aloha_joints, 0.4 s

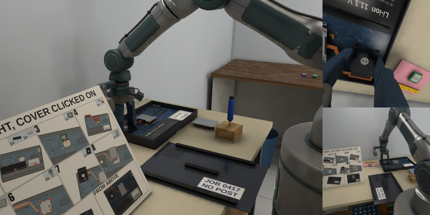R joints -6 55 75 4 50 2, 695 89 29, 0 6 -100, -3 100 6, 57. Torso joints 161. Base. Camera 54 812 471, 51 -79 -35, -84 -54 -1
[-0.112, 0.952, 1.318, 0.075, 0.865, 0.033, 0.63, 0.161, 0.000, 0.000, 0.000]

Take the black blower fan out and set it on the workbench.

[-0.110, 0.895, 1.349, 0.075, 0.890, 0.032, 0.58, 0.161, 0.000, 0.000, 0.000]
